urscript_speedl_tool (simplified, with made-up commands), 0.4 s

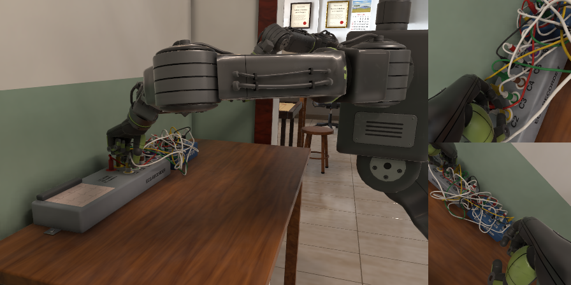R 73 137 1100, -1 100 0, -98 -1 17, 13, tips 17 27 106, 17 67 107, 6 43 74, -10 40 66, -21 40 59. L -217 270 865, -17 98 -7, 63 5 -77, 2, tips 18 -33 107, 19 -55 110, 7 -45 63, -10 -43 56, -22 -42 51. Base. Camera 333, 0 23 97, 100 -1 0

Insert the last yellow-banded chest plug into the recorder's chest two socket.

right: speedl(in_tool([0.001, -0.002, -0.001, 0.00, 0.00, 0.00]), a=5)
right: rq_move(221)
right: set_thumb([0.000, 0.000, 0.000])
right: set_index([0.000, 0.000, 0.000])
right: set_middle([0.000, 0.000, 0.000])
right: set_ring([0.000, 0.000, 0.000])
right: set_little([0.000, 0.000, 0.000])
left: speedl(in_tool([0.005, 0.005, 0.024, 0.00, 0.00, 0.00]), a=5)
left: rq_move(255)
left: set_thumb([0.000, 0.000, 0.000])
left: set_index([0.000, 0.000, 0.000])
left: set_middle([0.000, 0.000, 0.000])
left: set_ring([0.000, 0.000, 0.000])
left: set_little([0.000, 0.000, 0.000])
set_base([0.000, 0.000, 0.000])
